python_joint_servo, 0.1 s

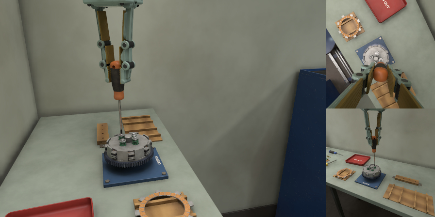R joints 1 34 96 0 50 -94, 820 -14 270, 0 0 -100, 100 4 0, 31. Torso joints 153. Base. Camera 429 524 395, 41 -85 -32, -90 -44 0
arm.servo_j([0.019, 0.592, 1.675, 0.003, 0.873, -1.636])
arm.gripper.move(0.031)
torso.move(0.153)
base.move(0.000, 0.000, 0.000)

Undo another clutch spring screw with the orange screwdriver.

arm.servo_j([0.021, 0.592, 1.680, 0.003, 0.868, -1.995])
arm.gripper.move(0.021)
